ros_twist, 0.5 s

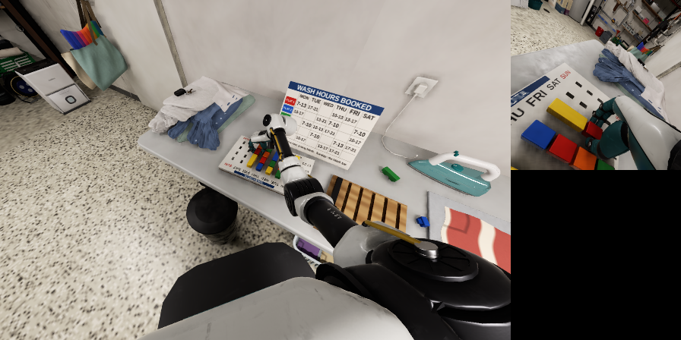R 626 -213 782, 3 2 -100, 67 74 4, 23, tips 15 28 125, 23 66 125, 6 66 125, -10 43 56, -22 42 51. Base. Head -17 52. Camera 87 -25 1419, 55 -18 -81, -30 -95 1

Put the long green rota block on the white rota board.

twist: {linear: {x: -0.054, y: -0.059, z: 0.082}, angular: {x: 0.01, y: 0.18, z: -0.32}}
gripper: {position: 0.031}
thumb: {thumb_x: 0.000, thumb_y: -0.006, thumb_z: 0.000}
index: {index_x: 0.000, index_y: 0.002, index_z: 0.001}
middle: {middle_x: 0.000, middle_y: 0.004, middle_z: 0.000}
ring: {ring_x: 0.001, ring_y: -0.003, ring_z: 0.012}
little: {little_x: 0.000, little_y: -0.003, little_z: 0.009}
cmd_vel: {linear: {x: 0.000, y: 0.000}, angular: {z: 0.000}}
head: {pan: 0.00, tilt: 0.00}
